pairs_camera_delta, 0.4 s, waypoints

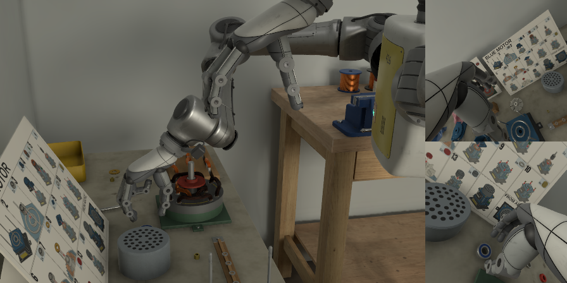R -143 153 1062, -1 94 35, -98 6 -18, 43, tips 13 19 134, 26 79 135, 7 78 135, -11 44 71. L 59 -55 694, 0 94 35, 97 -8 22, 104, tips 9 10 133, 25 -112 135, 6 -113 135, -11 -113 131. Base. Camera 566, 0 -94 -35

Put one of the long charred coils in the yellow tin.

R: position x=+33 y=-87 z=+8 rotation rx=+0.2 ry=+0.0 rz=-0.1 grip=+20 thumb thumb_x=-1 thumb_y=-9 thumb_z=+0 index index_x=+0 index_y=+13 index_z=+0 middle middle_x=+0 middle_y=+13 middle_z=+0 ring ring_x=+0 ring_y=+0 ring_z=+1 | L: position x=+0 y=+0 z=+0 rotation rx=-0.1 ry=+0.0 rz=+0.0 | base forward=+0 left=+0 turn_left=+0.0
